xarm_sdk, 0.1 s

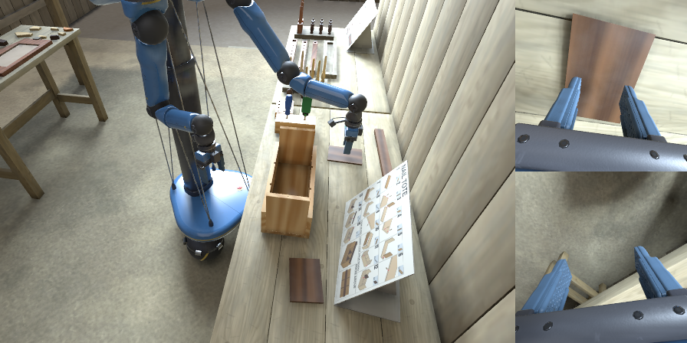R 329 -243 79, 12 -1 -99, 0 100 -1, 80. L 642 267 51, 0 0 -100, -50 87 0, 50. Base. Camera 1063 -848 993, -46 55 -69, 77 64 -1
right.set_servo_cartesian([329.0, -243.4, 79.1, -179.3, 7.0, 180.0])
right.set_gripper_position(724)
left.set_servo_cartesian([642.2, 267.0, 51.4, 179.9, 0.0, -150.1])
left.set_gripper_position(452)
base.move(0.0, 0.0, 0.0)

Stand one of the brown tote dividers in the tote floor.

right.set_servo_cartesian([329.1, -243.3, 79.0, -179.3, 7.0, 180.0])
left.set_servo_cartesian([641.7, 267.7, 28.1, 179.9, 0.0, -150.1])
base.move(0.0, 0.1, 0.0)
